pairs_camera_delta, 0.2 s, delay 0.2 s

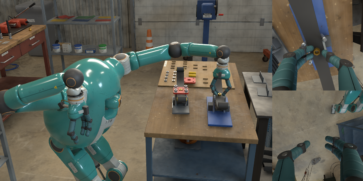R -210 171 1225, 3 91 41, 42 -39 82, 40, tips 0 -29 145, 12 28 146, -12 28 146. L 463 12 1791, 4 91 42, 88 17 -45, 21, tips 0 20 146, 12 -19 147, -12 -19 146. Base. Camera 886, -4 -91 -41

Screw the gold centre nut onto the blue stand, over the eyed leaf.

R: position x=+0 y=+0 z=+0 grip=+1 thumb thumb_x=+0 thumb_y=+0 thumb_z=+0 index index_x=+0 index_y=+0 index_z=+0 middle middle_x=+0 middle_y=+0 middle_z=+0 | L: position x=+0 y=-1 z=+2 rotation rx=-1.5 ry=-48.3 rz=-22.0 grip=+1 thumb thumb_x=+0 thumb_y=+0 thumb_z=+0 index index_x=+0 index_y=+0 index_z=+0 middle middle_x=+0 middle_y=+0 middle_z=+0 | base forward=+0 left=+0 turn_left=+0.0
